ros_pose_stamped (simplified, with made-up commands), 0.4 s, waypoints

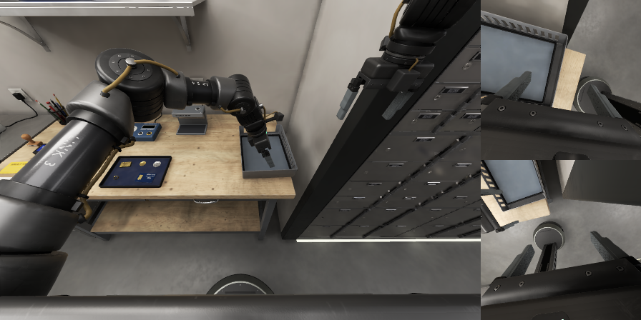R 489 -321 1307, 0 0 -100, 0 -100 0, 110. L 577 -116 1075, 2 -42 -91, -100 -6 0, 110. Camera 129 -1 1533, 67 0 -74, 0 -100 0
right_pose: {position: {x: 0.4894, y: -0.3210, z: 1.3072}, orientation: {x: -1.000, y: 0.000, z: 0.001, w: 0.000}}
right_gripper: {position: 0.1100}
left_pose: {position: {x: 0.5772, y: -0.1157, z: 1.0754}, orientation: {x: 0.710, y: -0.670, z: 0.157, w: 0.150}}
left_gripper: {position: 0.1100}

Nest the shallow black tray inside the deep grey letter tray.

finished: true
